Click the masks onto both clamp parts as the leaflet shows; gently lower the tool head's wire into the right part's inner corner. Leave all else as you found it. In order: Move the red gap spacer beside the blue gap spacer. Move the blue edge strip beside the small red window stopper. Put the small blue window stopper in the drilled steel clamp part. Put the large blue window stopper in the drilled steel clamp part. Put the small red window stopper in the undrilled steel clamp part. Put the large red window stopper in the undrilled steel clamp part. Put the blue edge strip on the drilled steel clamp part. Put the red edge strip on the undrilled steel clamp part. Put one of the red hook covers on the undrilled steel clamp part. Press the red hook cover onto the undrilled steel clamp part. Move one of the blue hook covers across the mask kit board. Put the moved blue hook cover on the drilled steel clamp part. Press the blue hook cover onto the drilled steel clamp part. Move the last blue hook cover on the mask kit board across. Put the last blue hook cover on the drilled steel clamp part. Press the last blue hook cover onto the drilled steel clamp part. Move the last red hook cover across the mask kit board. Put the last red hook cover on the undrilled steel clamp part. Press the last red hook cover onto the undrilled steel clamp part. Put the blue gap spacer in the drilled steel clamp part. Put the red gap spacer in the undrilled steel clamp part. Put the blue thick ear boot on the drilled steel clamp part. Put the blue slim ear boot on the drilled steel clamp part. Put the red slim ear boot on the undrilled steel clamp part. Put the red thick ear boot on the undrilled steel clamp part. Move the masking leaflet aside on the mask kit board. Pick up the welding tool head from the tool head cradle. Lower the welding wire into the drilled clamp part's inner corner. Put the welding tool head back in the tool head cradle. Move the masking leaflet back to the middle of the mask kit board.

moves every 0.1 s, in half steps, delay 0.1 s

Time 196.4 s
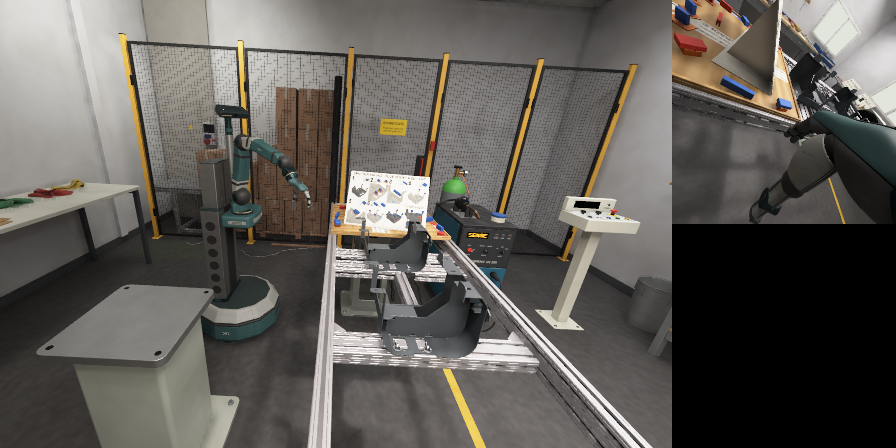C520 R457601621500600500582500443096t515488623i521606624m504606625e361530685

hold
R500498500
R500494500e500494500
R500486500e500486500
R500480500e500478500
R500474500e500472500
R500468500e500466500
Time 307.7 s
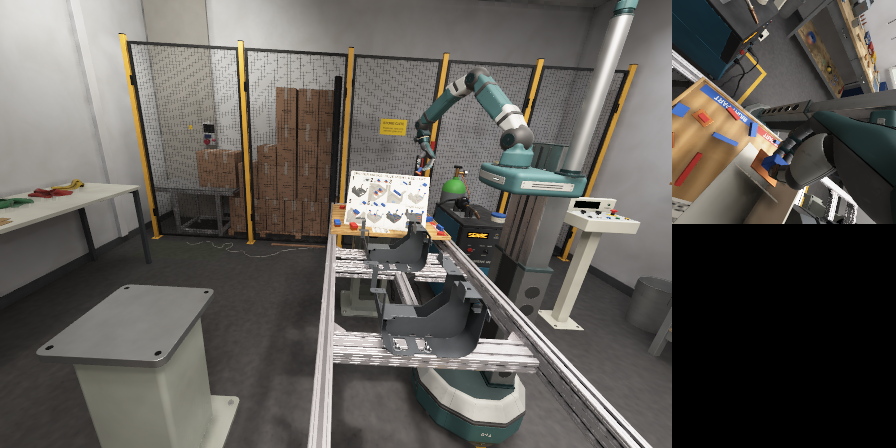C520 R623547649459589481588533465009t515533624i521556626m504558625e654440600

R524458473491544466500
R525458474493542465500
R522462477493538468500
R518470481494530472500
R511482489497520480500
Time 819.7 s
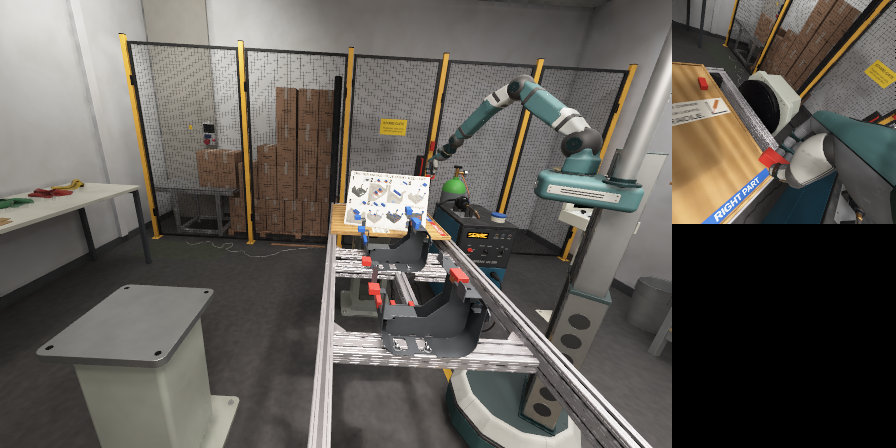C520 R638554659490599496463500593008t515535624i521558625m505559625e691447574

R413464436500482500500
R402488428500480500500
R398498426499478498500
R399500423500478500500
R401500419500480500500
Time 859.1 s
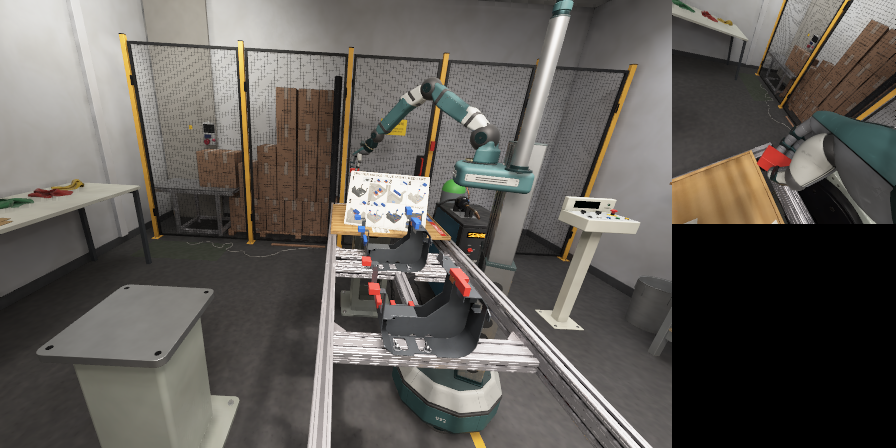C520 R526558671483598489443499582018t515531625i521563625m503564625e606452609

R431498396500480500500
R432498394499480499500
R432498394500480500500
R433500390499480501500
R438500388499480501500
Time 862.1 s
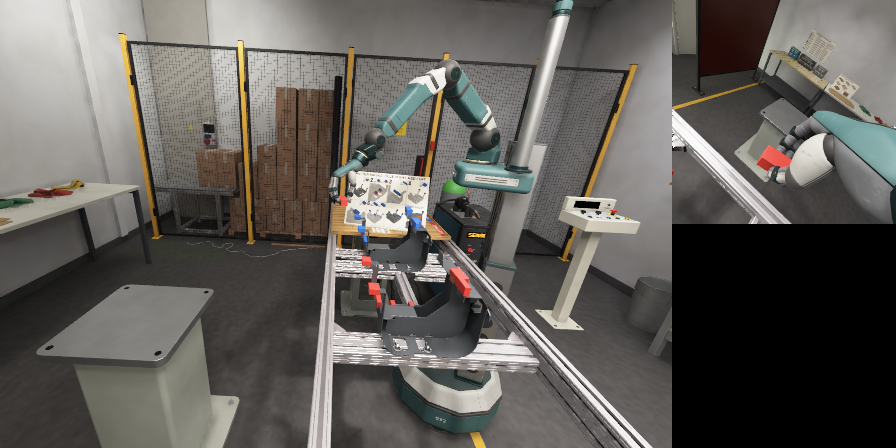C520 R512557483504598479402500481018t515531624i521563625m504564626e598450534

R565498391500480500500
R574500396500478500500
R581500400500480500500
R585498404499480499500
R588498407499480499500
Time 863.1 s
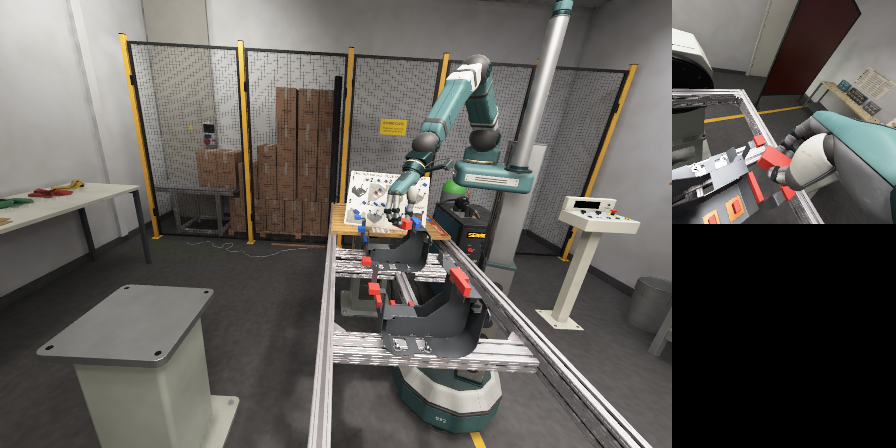C520 R555557433512598482417500445018t515531624i521563625m504564626e615450513

R606500429499480499500
R610500436499480499500
R613500442500478500500
R615498443500478500500
R615498446499480499500
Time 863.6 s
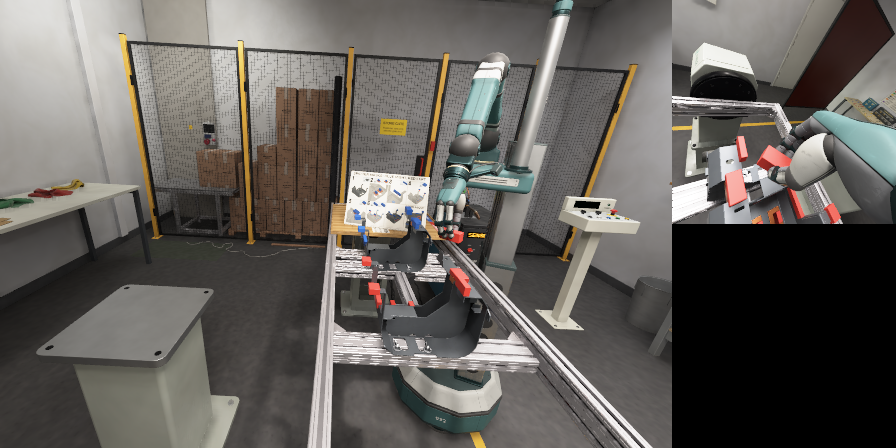C520 R584557417516598485429500429018t515531624i521563625m504564626e626449506

R612500446499480499500
R606500449499480499500
R589504458500484500500
R569506469500488500500
R539506482
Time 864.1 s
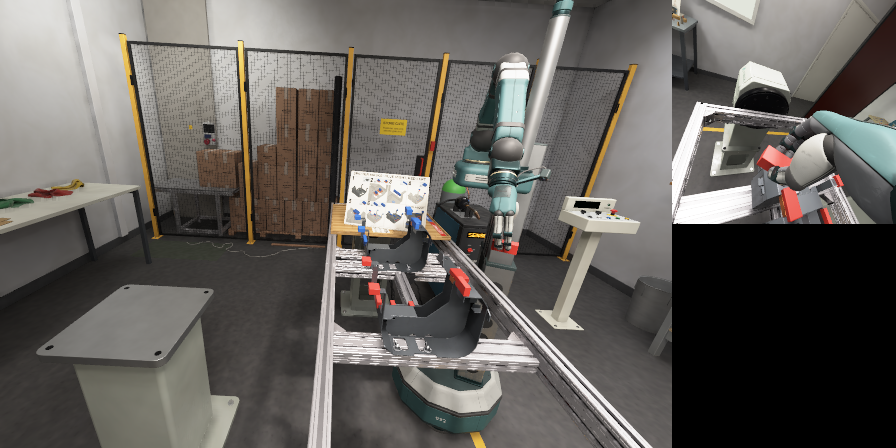C520 R608558405518598487441500419018t515531624i521563625m504564626e635450500

R515502495499498499500
hold
hold
hold
B496500495
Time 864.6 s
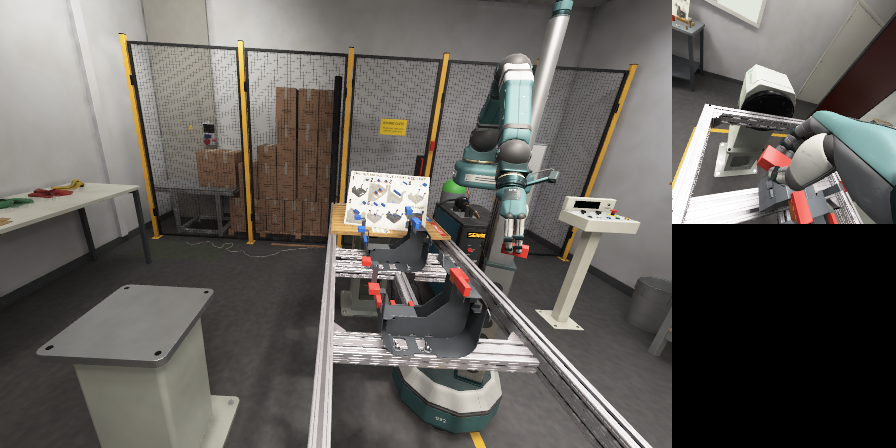C520 R610559404518597487442500419018t515531624i521563625m504564626e636451500

B489500486
B480500476
R503498500 B473501467
R500500500 B465501457
R497500500500500500500 B458502450
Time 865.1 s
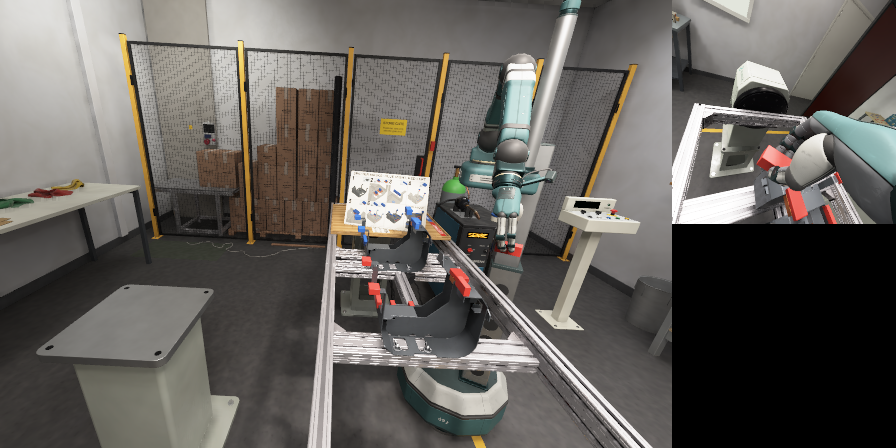C520 R606558406517597485435500424018t515531624i521563625m504564626e639451499

B452502442
Rt503520494m500492497 B446503435
R502500501 B442504429
B438504425
B435505423
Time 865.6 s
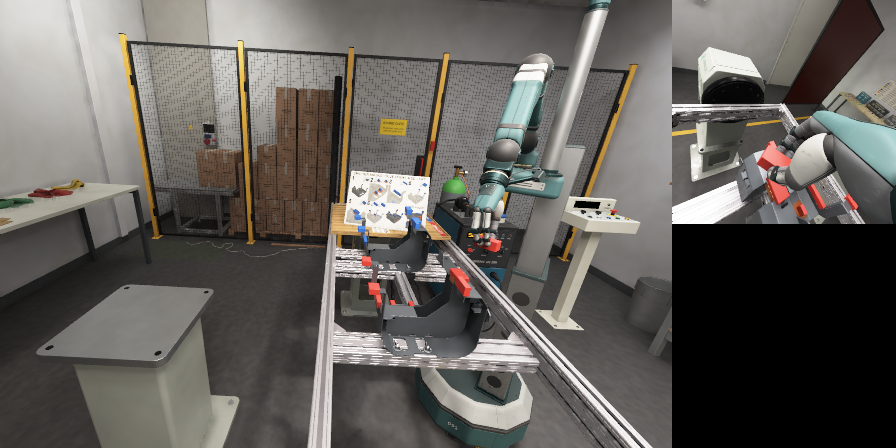C520 R597559413513597482419500441018t515530625i521563625m504564626e650451496

R498500499 B433505420
B432505419
B433505421
B434505420
B436505423
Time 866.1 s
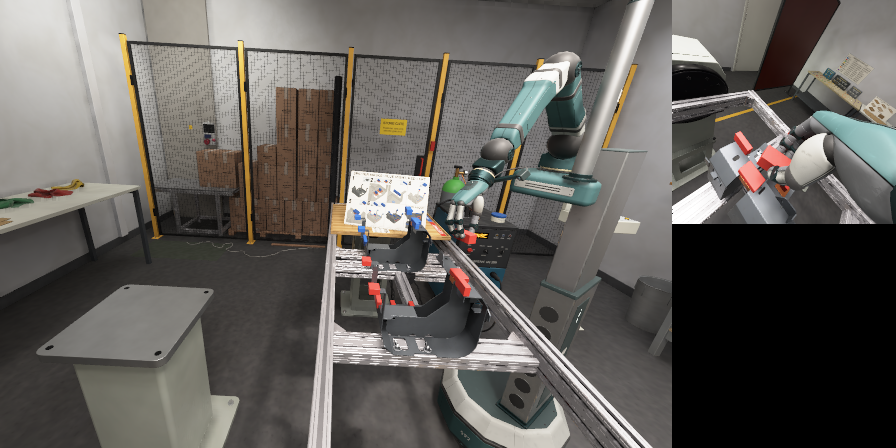C520 R587559423507597479405500468018t515530625i521563625m504563625e663451487

B439505427
B443504433
B448504439
B454503445
R500498502 B460502454
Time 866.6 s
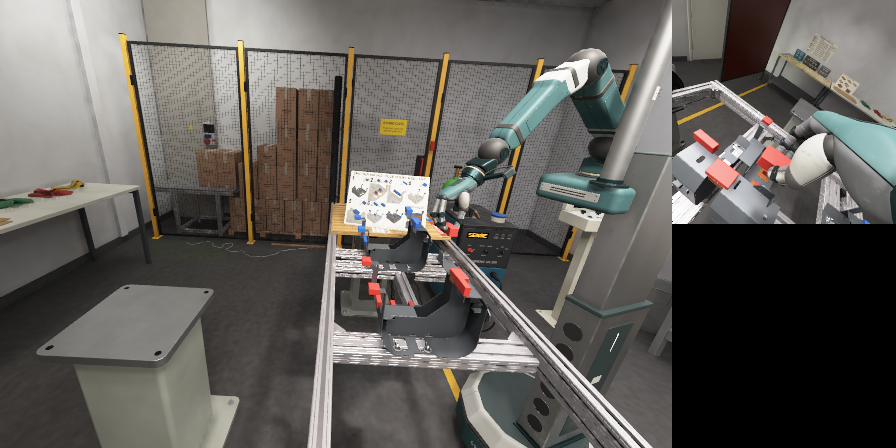C520 R582559436501597478400500496018t515530625i521563625m504563625e673451475

B467502463
R500500500 B475502470
R500500500 B483501480
Rt501521493 B491501490
R500500500
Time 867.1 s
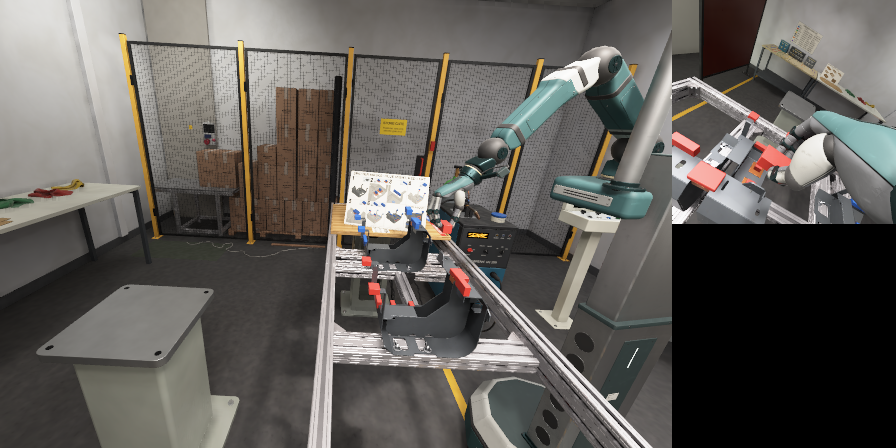C520 R581559439499597477400500505018t515530625i521563625m504563625e676451470

hold
hold
hold
hold
hold
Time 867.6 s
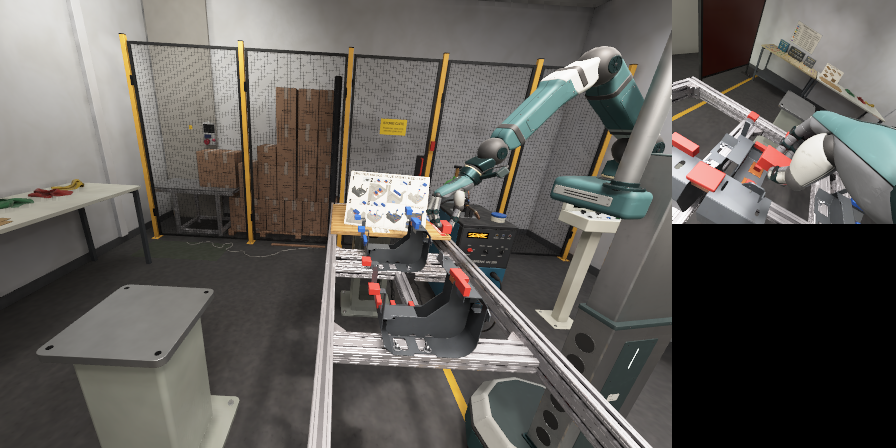C520 R581559439499597477400500505018t515531625i521563625m504564626e676451469

hold
hold
hold
hold
B500500500 E505500
E522501
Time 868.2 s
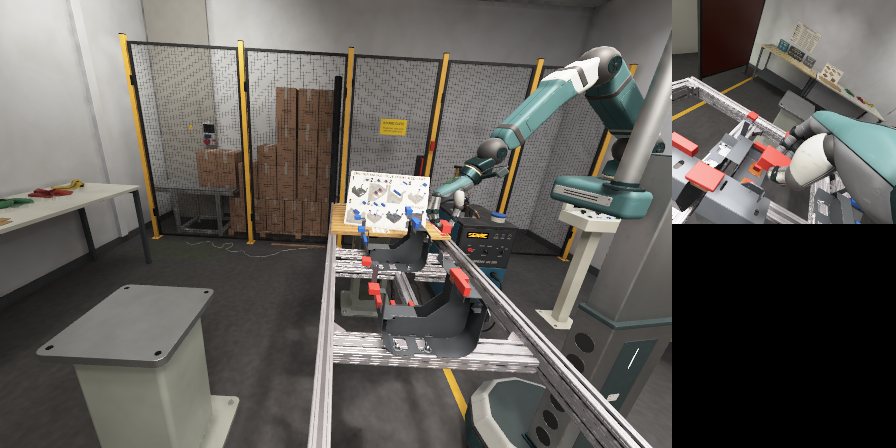C520 R581559440499597477400500506018t515531625i521563625m504564626e676451469

E549502
E580504
E609505
E634507
E652507
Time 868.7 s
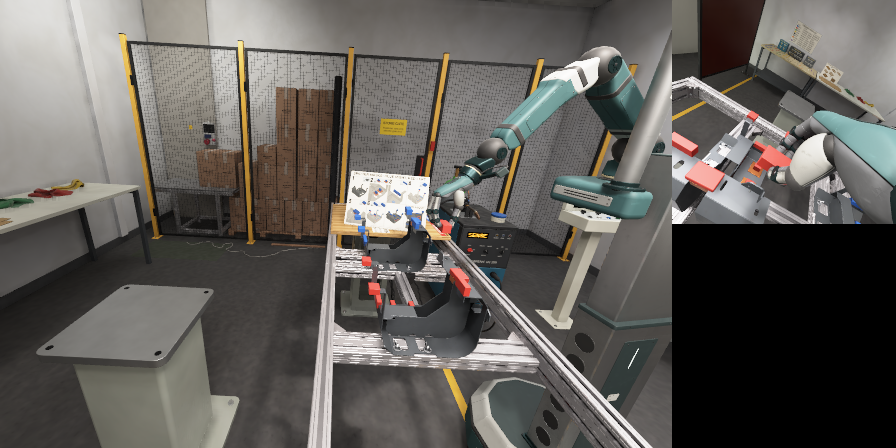C520 R581559440499597477400500506018t515531625i521563625m504564626e676451469

E663508
E667508
E662508
E650507
E631506
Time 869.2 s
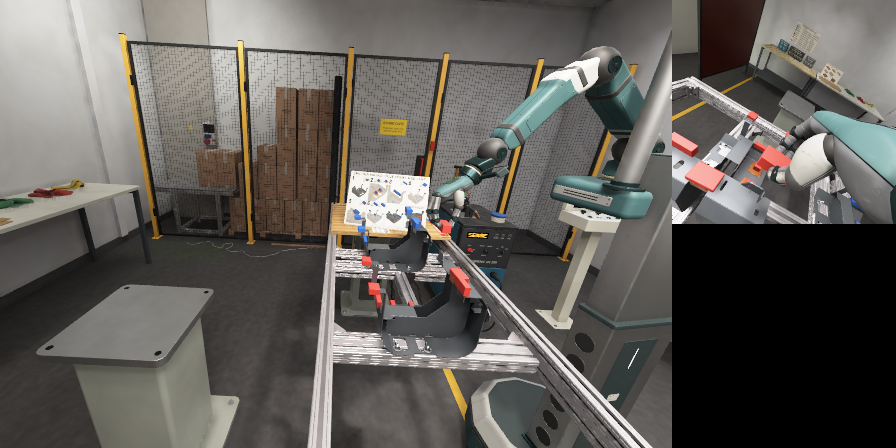C520 R581559440499597477400500506018t515531625i521563625m504564626e676451469

E605505
E575504
E543502
hold
hold
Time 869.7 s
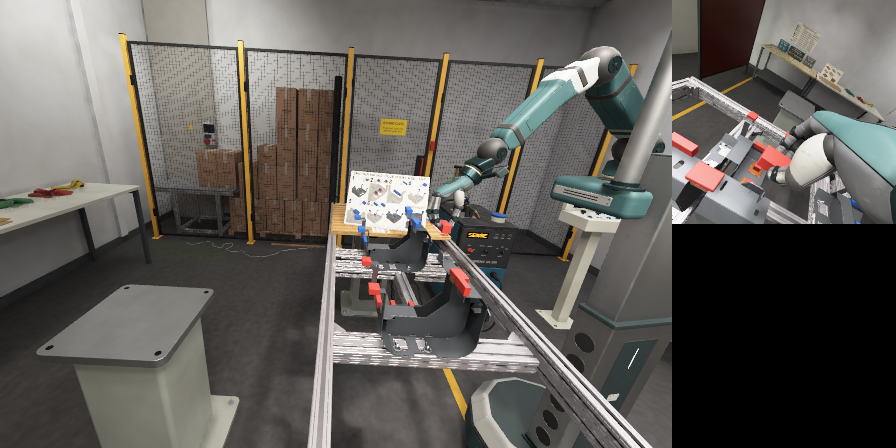C520 R581559440499597477400500506018t515531625i521563625m504564626e676451469

hold
hold
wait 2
R506518499
R512538499500498500500
R514550497502496500500
